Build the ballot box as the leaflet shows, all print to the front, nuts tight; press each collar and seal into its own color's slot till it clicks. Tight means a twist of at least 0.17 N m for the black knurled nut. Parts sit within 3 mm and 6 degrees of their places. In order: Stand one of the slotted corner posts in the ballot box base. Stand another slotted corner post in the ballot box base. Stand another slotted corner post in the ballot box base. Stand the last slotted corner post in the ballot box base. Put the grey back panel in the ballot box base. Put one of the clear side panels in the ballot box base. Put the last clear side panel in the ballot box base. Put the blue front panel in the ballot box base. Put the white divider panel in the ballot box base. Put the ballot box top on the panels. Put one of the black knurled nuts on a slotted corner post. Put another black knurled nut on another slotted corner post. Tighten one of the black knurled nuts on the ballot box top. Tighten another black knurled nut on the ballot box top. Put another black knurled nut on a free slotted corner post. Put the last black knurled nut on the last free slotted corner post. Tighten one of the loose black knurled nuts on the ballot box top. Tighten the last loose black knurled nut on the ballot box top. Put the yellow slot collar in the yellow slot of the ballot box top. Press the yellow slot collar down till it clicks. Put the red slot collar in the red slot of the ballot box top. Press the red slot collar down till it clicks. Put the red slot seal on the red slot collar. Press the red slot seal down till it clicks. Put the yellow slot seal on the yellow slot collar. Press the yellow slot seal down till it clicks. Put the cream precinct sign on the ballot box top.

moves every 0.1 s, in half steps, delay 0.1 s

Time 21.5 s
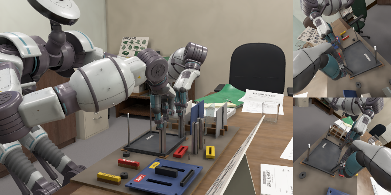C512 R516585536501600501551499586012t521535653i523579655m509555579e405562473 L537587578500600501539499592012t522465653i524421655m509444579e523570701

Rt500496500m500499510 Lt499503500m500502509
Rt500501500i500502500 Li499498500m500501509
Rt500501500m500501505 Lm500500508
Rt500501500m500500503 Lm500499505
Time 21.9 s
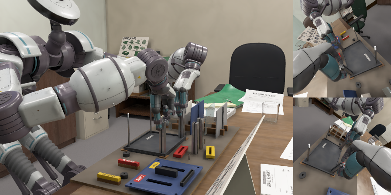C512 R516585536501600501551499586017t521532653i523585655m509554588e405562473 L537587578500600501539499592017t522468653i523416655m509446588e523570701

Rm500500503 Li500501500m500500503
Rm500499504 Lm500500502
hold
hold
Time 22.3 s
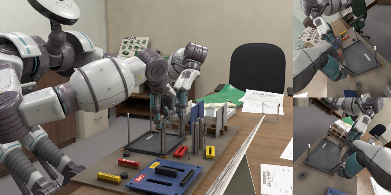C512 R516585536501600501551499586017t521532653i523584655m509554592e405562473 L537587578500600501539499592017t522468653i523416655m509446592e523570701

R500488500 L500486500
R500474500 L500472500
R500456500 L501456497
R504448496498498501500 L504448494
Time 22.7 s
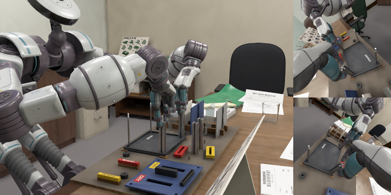C512 R516581536501600501551499586017t521532653i523584655m509554593e406560473 L537582578500600501539499592017t522468653i523416655m509446593e523568700

R522442478499496498500 L516440474500502500500
R541444457500494500500 L530440452500504500500
R557462439500494500500e545472514 L543456425500506500500e519462412
R565482432500494500500e546476517 L551476413500504500500e516466405
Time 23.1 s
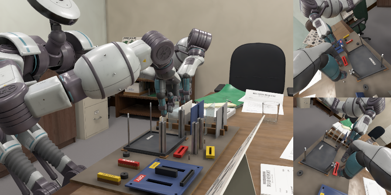C512 R523570529501600501548499588017t521532653i523584655m509554593e413555475 L542571569500600500541500591017t522468653i523416655m509446593e527561688

R560496437500496500500e542482517 L552498412500504500500e509478404
R549498449 L548518421499504498500e501490417
R532498466497498499500 L533540446
R519500480497498499500 L517550471499502498500
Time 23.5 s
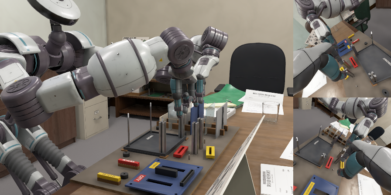C512 R533569518500600501545499589017t521532653i523584655m509554593e421552478 L551573554499600501544500590017t521468653i523416655m509446593e528559671

L505546493
L502530499
L498516501
L500506500499500498500
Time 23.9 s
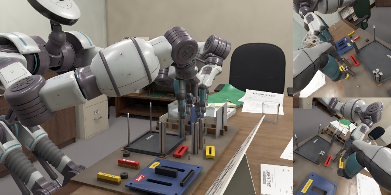C512 R534569517501600501545499589017t521532653i523584655m509554593e422552479 L552580553499600500544500590017t521468653i523416655m509446593e527562671

L500500500
R502500499
hold
hold
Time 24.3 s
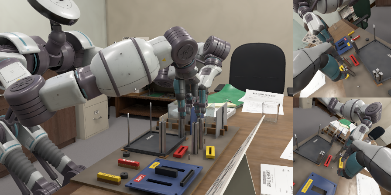C512 R534569517501600500545499589017t521532653i523584655m509554593e422551479 L552580553500600500544500590017t521468653i523416655m509446593e527562671

hold
L500506500498504501500
L500512500
L500520500
L500524500500502500500
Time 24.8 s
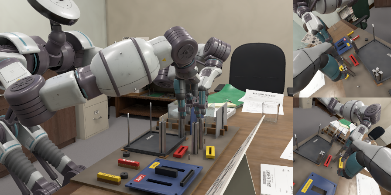C512 R535569517501600500545499589017t521532653i523584655m509554593e422551479 L552582553500600499546501589017t521468653i523416655m509446593e527564671

L500528500
L500528500
L500522500
L500514500
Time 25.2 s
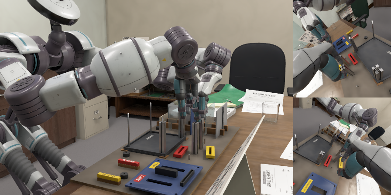C512 R535569517501600500545499589017t521532653i523584655m509554593e422551479 L552587553499600499546501589017t521468653i523416655m509446593e526566671

L500506500
hold
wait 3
Lt500496500i500504500
Lt500495500i501505500
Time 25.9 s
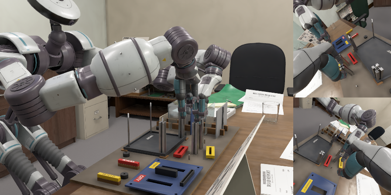C512 R535569517501600500545499589017t521532653i523584655m509554593e422551479 L552588553500600499547501589016t521468653i523417655m509446593e526567672

Lt500495500i501505500
Lt500495500i501505500
Lt500496500i500505500
Lt500496500i500505500
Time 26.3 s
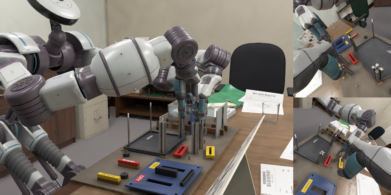C512 R535569517501600500545499589017t521532653i523584655m509554593e422551479 L552588553500600499547501589007t522462653i524423655m509446593e526567672

Lt500499500i500501500
Lt500495498i501505498m500500499
Lt501490497i502510497m500501496
Lt501487496i502513496
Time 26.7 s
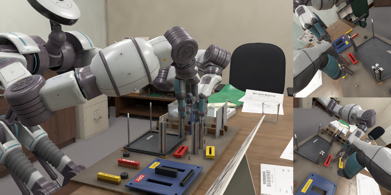C512 R535569517501600500545499589017t521532653i523584655m509554593e422551479 L552588553500600499547501589005t521461653i524425655m509446591e526567672

L500494500m500500496
L500480500m500500496
L500464500m500500496e505476497
L498448501500498500500t502488497m500500496e508468498
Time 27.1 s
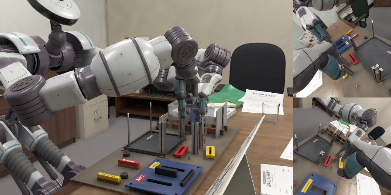C512 R535569517501600500545499589017t521532653i523584655m509554593e422551479 L552586553499600499547501589004t521460653i524425655m509446587e526566671

R502502508 L487436511m500500496e509468509
R511510522 L470428526500496500500
R522518545 L454424543500496500500m500500496
R535530572 L442430555499494503500
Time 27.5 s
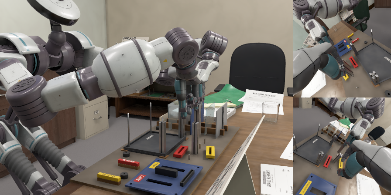C512 R537571521501600501545499589017t521532653i523584655m509554593e424553480 L547571557500600499544501590004t521460653i524425655m509446582e528560676

R542536584 L434438561499494503500
R540534581e541512529 L430446566m500498498e498488568
R530524561 L427448565499496503500e498486568
R519516539 L425448566499496503500e495486567
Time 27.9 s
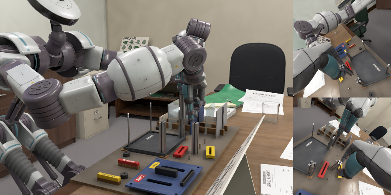C512 R544577537500600500545500589017t521532653i523584655m509554593e432555486 L533559570500600498541502591005t521460653i524425655m509445579e528557690

R511510522 L425450566501496502500
L427450565501498502500
R501500502 L427454565
L425458566
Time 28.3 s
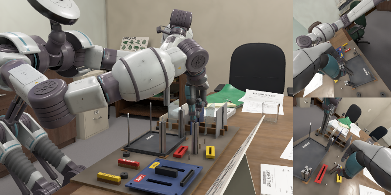C512 R546579540501600500545499589017t521532653i523584655m509554593e434556487 L520551581500600498539502592005t521460653i524425655m509444578e527555698

L433474562e491488554
L445498552
L463516534
L481522516
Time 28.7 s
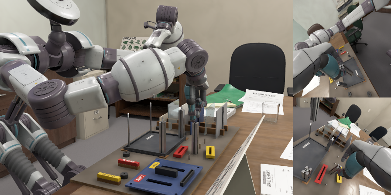C512 R546579540501600500545499589017t521532653i523584655m509554593e434556487 L506548593500600498539502592005t521460653i524425655m509444578e524554711

L494518505
hold
hold
hold
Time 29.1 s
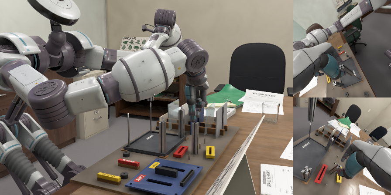C512 R546579540501600501545499589017t521532653i523584655m509554593e434556487 L505550594499600498539502592005t521460653i524425655m509444578e523555712

Lt503488497
hold
hold
R500506500500496500500
R502514499500494500500
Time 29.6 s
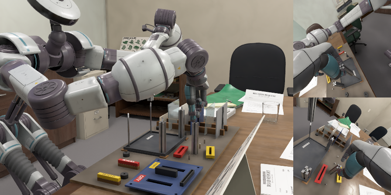C512 R546579540501600500545499589017t521532653i523584655m509554593e434556487 L505550594499600499539502592005t522460653i524425655m509444578e523555712

R502520499
R500524500500498500500
R498526501
R498528501
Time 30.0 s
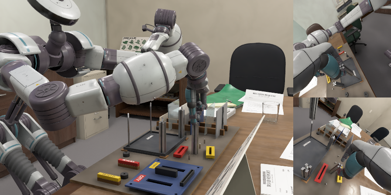C512 R546583540501600501543499591017t521532653i523584655m509554593e434559488 L506550594499600499539502592005t522460653i524425655m509444578e523555712

R500522500
R500516500
hold
L500500500
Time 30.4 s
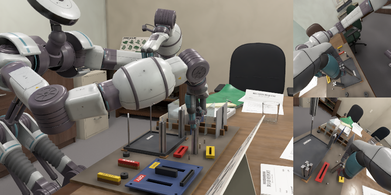C512 R546587540501600501543499591017t521532653i523584655m509554593e433561488 L506550594499600499539502592005t522460653i524425655m509444578e523555712

hold
R500500500
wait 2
Rt500503500i500496500
Rt500505500i500495500
Ri500495500
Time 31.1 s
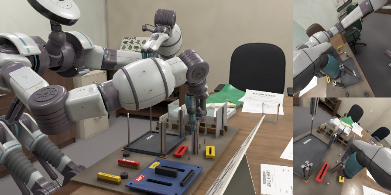C512 R546587540501600501543499591013t522534653i523581655m509554593e433561488 L506550594499600499539502592005t522460653i524425655m509444578e523555712

Rt500504500i501494500
Rt500504500i501495500
Ri501494500
Rt500499500i500499500
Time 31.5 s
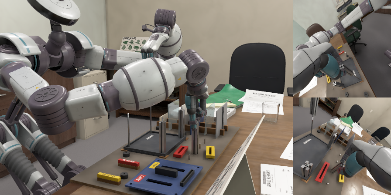C512 R546587540501600501542499591007t522538653i524577655m509554593e433561488 L506550594499600499539502592005t522460653i524425655m509444578e523555712

Rt500504499i500495498m500500499
Rt500509498i501491497m500500496
Rt501513496i502488496
R500492500m500500496
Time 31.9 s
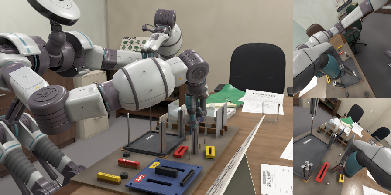C512 R546587540501600501542499591005t521539653i524574655m509554590e433561488 L506550594499600499539502592005t522460653i524425655m509444578e523555712

R500480500t502513497i502488497m500500496
R500462500t502512497m500500496e508472498
R500448500m500500496
R492430502i502488496m500500496
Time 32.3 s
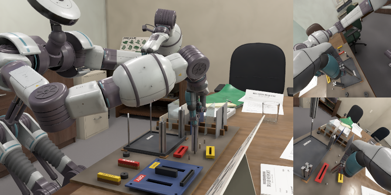C512 R546582540501600500542499591004t521540653i524574655m509554586e434559488 L506550594499600499539502592005t522460653i524425655m509444578e523555712

R474420506501502502500
R449414510500504500500m500500496
R427424514500504500500
R410436517500504500500e442478459
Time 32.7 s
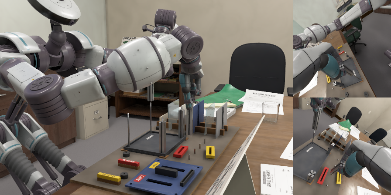C512 R537565542501600500544499590004t521540653i524574655m509554581e429551483 L506550594499600498540502592005t522460653i524425655m509444578e523555712

R402446519503504501500m500501498e438482459
R401452520e434486461
R401454520503502501500e439488467
R399454521501502502500e438486468
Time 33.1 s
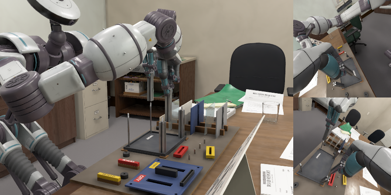C512 R517554545502600501546498589005t521540653i524574655m509555579e416548476 L506550594499600498539502592005t522460653i524425655m509444578e523555712

R397456522501504502500e439484472
R397458522504504503500e435486472
R399462521e437486475
R408480516503502501500e438492479
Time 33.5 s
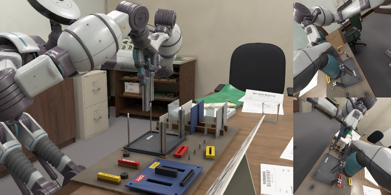C512 R496546550502600501549498587005t521540653i524574655m509555579e403545470 L505550594499600498539502592005t522460653i524425655m509444578e523555712

R423500516501502502500e445500483
R447518510e455508486
R474522506t503512496
R492520502
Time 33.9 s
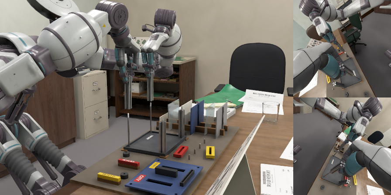C512 R485548552502600501550498587005t521540653i524574655m509555579e394545467 L505550594499600498539502592005t522460653i524425655m509444578e523555712

hold
hold
hold
hold
R500500500500502500500
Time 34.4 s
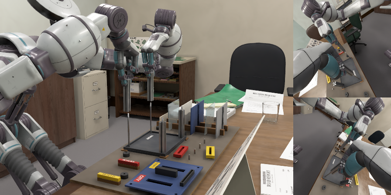C512 R484549552501600501549498587005t522539652i524574655m509555579e394546467 L505550594499600499539502592005t522460653i524425655m509444578e523555712

hold
hold
hold
R502504499504502498500 L502504499
R504508500504504496500 L501510497502500499500
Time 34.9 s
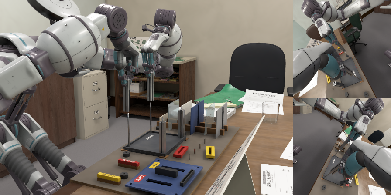C512 R485549552502600502550497586005t522539652i524574655m509555579e393546467 L506550594499600498540502592005t522460653i524425655m509444578e523555712

R504508500
hold
hold
R500500500
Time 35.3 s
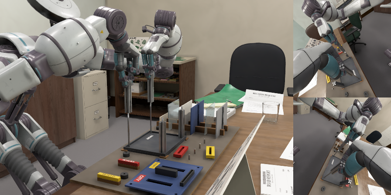C512 R485550552503600503552495586005t522539652i524574655m509555579e392547467 L506551594499600499539501592005t522460653i524425655m509444578e523556712

L500500500
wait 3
R498500501 L500502500
R497502499t503512497 L500502500500502500500
R497506499 L500504500
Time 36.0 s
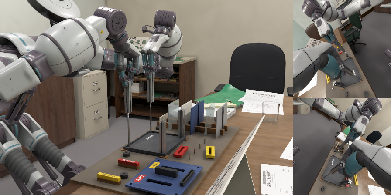C512 R485550552503600503552495586005t522539652i524574655m509555579e392547467 L506551594499600499539501592005t522460653i524425655m509444578e523556712

R500508500 L500506500
R500508500 L500508500
R500506500 L500508500
R500506500 L500508500
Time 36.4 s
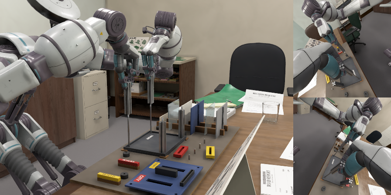C512 R485552552503600503552495586005t522539653i524574655m509555579e391548467 L506553594499600499540501592005t522460653i524425655m509444578e523557712

R500506500 L498508501
hold
hold
Lt503488497
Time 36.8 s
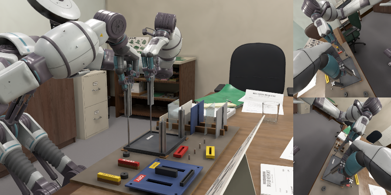C512 R485553552503600503552495586005t522539653i524574655m509555579e391549466 L506554594499600499540501592005t522460653i524425655m509444578e523557712

hold
hold
R506504504497498504500 L502502495504498500500
R512508505496496506500 L504508489507498501500
